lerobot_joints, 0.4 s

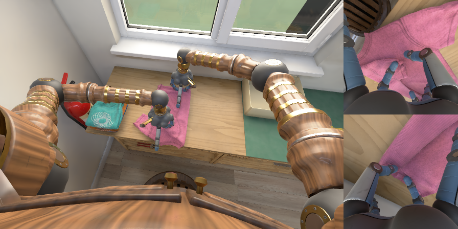R joints 8 71 -104 62 80 -68 -32, 744 50 865, 0 2 -100, 0 100 2, 30, tips 0 -25 179, 146 0 158, 0 25 179, -144 0 160. L joints 50 64 -120 121 51 -83 -8, 458 127 868, 0 2 -100, 0 100 2, 30, tips 0 25 179, 146 0 158, 0 -25 179, -145 0 159. Torso joints 479. Base. Camera 102 11 1704, 46 7 -88, 15 -99 0
{"right_j1.pos": 8.3, "right_j2.pos": 71.5, "right_j3.pos": -104.3, "right_j4.pos": 62.4, "right_j5.pos": 79.6, "right_j6.pos": -68.0, "right_j7.pos": -31.6, "right_grip.pos": 16, "right_thumb_x.pos": 0.0, "right_thumb_y.pos": -25.0, "right_thumb_z.pos": 179.0, "right_index_x.pos": 145.8, "right_index_y.pos": -0.2, "right_index_z.pos": 157.6, "right_middle_x.pos": 0.2, "right_middle_y.pos": 25.0, "right_middle_z.pos": 179.3, "right_ring_x.pos": -143.7, "right_ring_y.pos": -0.1, "right_ring_z.pos": 159.7, "left_j1.pos": 49.6, "left_j2.pos": 63.7, "left_j3.pos": -119.7, "left_j4.pos": 121.2, "left_j5.pos": 51.5, "left_j6.pos": -82.6, "left_j7.pos": -8.3, "left_grip.pos": 15, "left_thumb_x.pos": 0.0, "left_thumb_y.pos": 25.0, "left_thumb_z.pos": 179.4, "left_index_x.pos": 145.6, "left_index_y.pos": -0.2, "left_index_z.pos": 157.7, "left_middle_x.pos": 0.2, "left_middle_y.pos": -24.7, "left_middle_z.pos": 179.1, "left_ring_x.pos": -144.6, "left_ring_y.pos": 0.0, "left_ring_z.pos": 158.9, "t1.pos": 479.1, "forward.pos": 0.0, "left.pos": 0.0, "turn_left.pos": 0.0}

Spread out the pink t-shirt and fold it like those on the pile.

{"right_j1.pos": 8.8, "right_j2.pos": 70.7, "right_j3.pos": -103.2, "right_j4.pos": 62.3, "right_j5.pos": 80.1, "right_j6.pos": -66.6, "right_j7.pos": -32.7, "right_grip.pos": 16, "right_thumb_x.pos": 0.0, "right_thumb_y.pos": -25.8, "right_thumb_z.pos": 179.0, "right_index_x.pos": 145.7, "right_index_y.pos": -0.2, "right_index_z.pos": 157.7, "right_middle_x.pos": 0.2, "right_middle_y.pos": 25.0, "right_middle_z.pos": 179.3, "right_ring_x.pos": -146.9, "right_ring_y.pos": -0.1, "right_ring_z.pos": 156.5, "left_j1.pos": 48.9, "left_j2.pos": 64.2, "left_j3.pos": -120.1, "left_j4.pos": 121.1, "left_j5.pos": 51.1, "left_j6.pos": -84.4, "left_j7.pos": -7.5, "left_grip.pos": 15, "left_thumb_x.pos": 0.0, "left_thumb_y.pos": 25.7, "left_thumb_z.pos": 178.9, "left_index_x.pos": 145.9, "left_index_y.pos": -0.2, "left_index_z.pos": 157.4, "left_middle_x.pos": 0.2, "left_middle_y.pos": -24.4, "left_middle_z.pos": 178.9, "left_ring_x.pos": -146.3, "left_ring_y.pos": 0.0, "left_ring_z.pos": 157.9, "t1.pos": 479.1, "forward.pos": 0.1, "left.pos": 0.2, "turn_left.pos": 0.0}
